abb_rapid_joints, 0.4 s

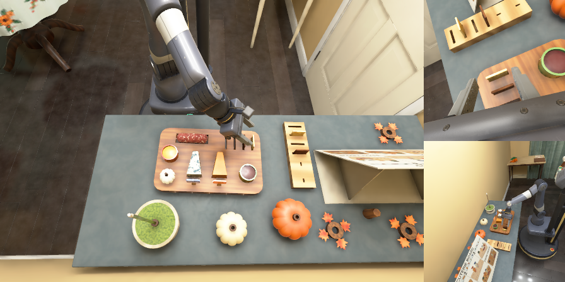R joints -27 13 96 41 52 -74, 412 306 105, 12 64 -76, 98 -18 1, 57. Torso joints 256. Base. Camera 725 166 734, -41 3 -91, 1 100 2
MoveAbsJ [-26.6,13.3,95.6,41.4,51.7,-73.9], vmax, fine, tool0;
g_MoveTo 56.7;
Set_torso [255.7];
Set_base [0.0,0.0,0.0];

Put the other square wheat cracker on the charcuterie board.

MoveAbsJ [-37.8,8.5,92.9,21.5,46.2,-36.3], vmax, fine, tool0;
g_MoveTo 61.7;
Set_base [0.1,-0.1,0.0];
